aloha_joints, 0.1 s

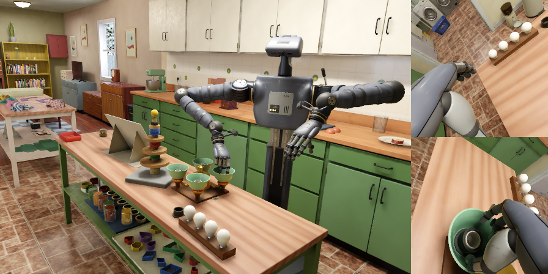R joints 61 77 -102 135 -152 38 -135, 354 -216 116, 0 0 -100, 79 62 0, 41, tips 14 11 123, 15 89 124, 7 44 66, -10 43 58, -22 41 53. L joints 107 47 -107 104 83 -49 28, 573 142 317, 0 0 -100, -83 56 0, 96, tips 15 22 117, 21 -116 118, 4 -117 119, -12 -117 116, -28 -112 97. Torso joints 746. Base. Camera 1722 190 663, -91 -34 -26, -36 93 3
[1.860, 0.819, -1.872, 1.817, 1.450, -0.848, 0.491, 1.00, 0.015, 0.022, 0.117, 0.021, -0.116, 0.118, 0.004, -0.117, 0.119, -0.012, -0.117, 0.116, -0.028, -0.112, 0.097, 1.067, 1.345, -1.773, 2.358, -2.649, 0.659, -2.361, 0.42, 0.014, 0.011, 0.123, 0.015, 0.089, 0.124, 0.007, 0.044, 0.066, -0.010, 0.043, 0.058, -0.022, 0.041, 0.053, 0.746, 0.000, 0.000, 0.000]

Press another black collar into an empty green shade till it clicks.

[1.858, 0.817, -1.872, 1.811, 1.452, -0.846, 0.487, 1.00, 0.016, 0.022, 0.117, 0.021, -0.116, 0.118, 0.004, -0.117, 0.119, -0.012, -0.117, 0.116, -0.028, -0.113, 0.095, 1.130, 1.344, -1.749, 2.348, -2.526, 0.682, -2.423, 0.48, 0.015, 0.011, 0.124, 0.015, 0.098, 0.124, 0.007, 0.044, 0.073, -0.010, 0.041, 0.062, -0.022, 0.040, 0.057, 0.746, 0.000, 0.000, 0.000]
